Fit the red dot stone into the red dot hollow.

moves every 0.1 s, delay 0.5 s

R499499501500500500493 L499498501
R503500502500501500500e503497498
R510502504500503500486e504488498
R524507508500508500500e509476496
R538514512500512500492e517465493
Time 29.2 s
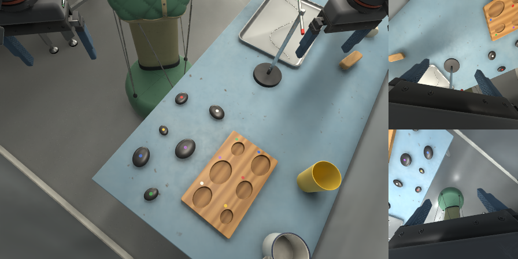C567 R436593323500600500401500483110e325591343 L580602340500600500401500483110e649601431

R546519514500515500500e524459491
R547522514499516499493e529468488
R546526513499516499500e534487482
R544529513500515499493e537501478
R541531512500515499500
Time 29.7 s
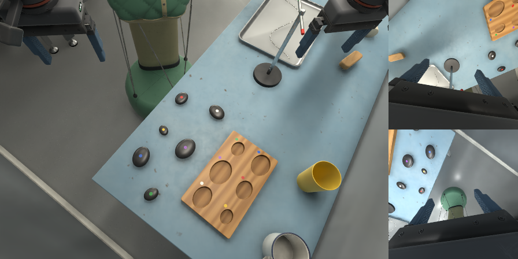C567 R444596326499600500400500492088e326585343 L580602340500600500401500483110e649601431

R540533512500515499493
R538535512500515499500
R535536511500515499492e536512483
R533540511500516499500
R530544509500516499500 L498498501
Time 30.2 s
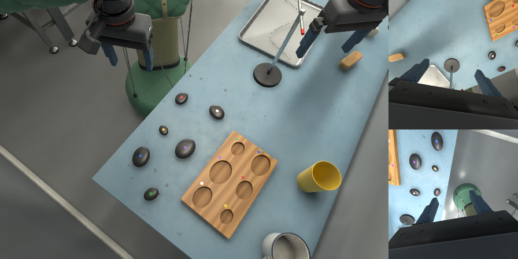C567 R469610333499600500402499521074e343571336 L580602340500600500401500483110e649601431

R522542507499514499500
R515539505499512500500
R508530504500509500500
R503520503500506499500
R500509501
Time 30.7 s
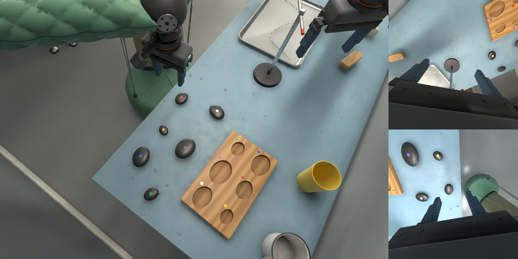C567 R489632340500600501413499549059e362576327 L580602341500600500401500483110e649601431

R499503501500501500500
hold
hold
hold
hold
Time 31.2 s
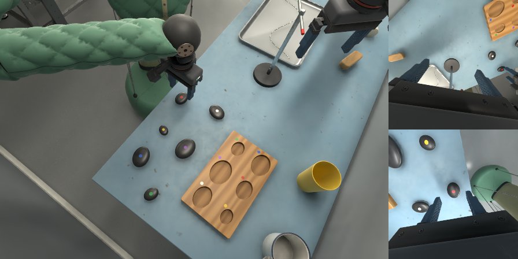C567 R496649341500600500423500564059e371586323 L580602340500600500401500483110e649601431

R498498501
R497497502
hold
hold
hold
R500503500e503501499
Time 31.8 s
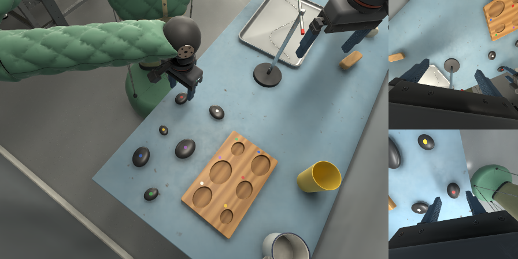C567 R496650341500600500423500564059e371586323 L580602340500600500401500483110e649601431

R500508500e503506498
R499513501500501499500e501512498
R499517501e501514498
R499516501
R500512501
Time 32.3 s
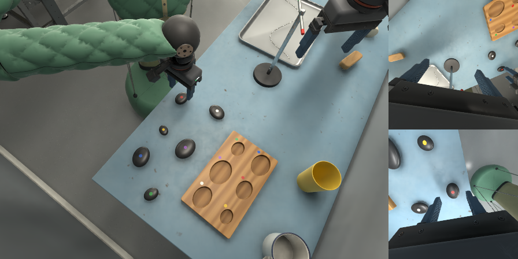C567 R495649342500600500423500564059e371586323 L580602340500600500401500483110e649601431

R499507501
R499504501
hold
hold
R499498501500500500460
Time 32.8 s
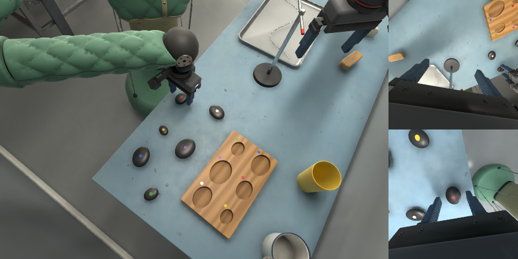C567 R495658341501600500424500565059e371590323 L580602340500600500401500483110e649600431

R499498501500500500460
R499499501500500500460
R499499500499500500463
hold
R499499501
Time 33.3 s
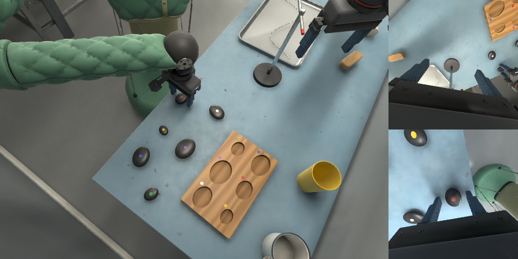C567 R495660342500600500424500565059e371591323 L580602340500600500401500483110e649600431

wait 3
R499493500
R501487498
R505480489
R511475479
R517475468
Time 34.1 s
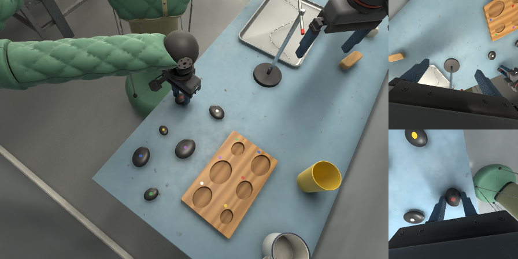C567 R496659341500600500424501565036e371591323 L580602340500600500401500483110e649600431

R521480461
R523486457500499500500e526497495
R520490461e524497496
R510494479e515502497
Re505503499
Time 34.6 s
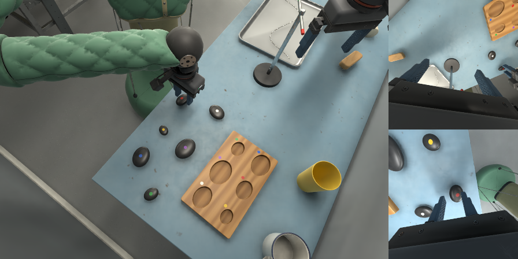C567 R498652336500600500424500565037e373587323 L580602340500600500401500483110e649600431

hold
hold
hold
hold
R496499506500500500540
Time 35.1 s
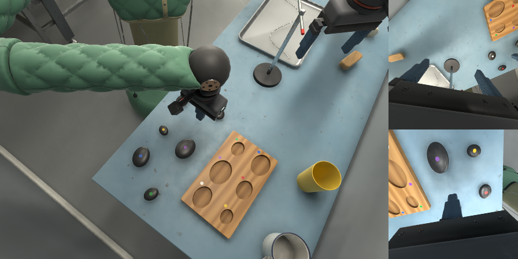C567 R510645317500600501423499564000e383585321 L580602340500600500401500483110e649600431

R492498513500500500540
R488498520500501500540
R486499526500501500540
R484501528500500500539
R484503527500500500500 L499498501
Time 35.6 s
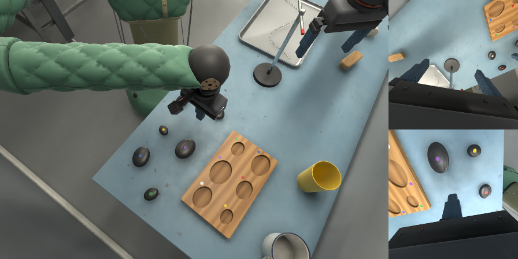C567 R510645318500600500423500564000e383584321 L580602340500600500401500483110e649601431

R485506526
R486510524500501500500
R489517520e495510500
R492522514e499513499
R495522508e500515498
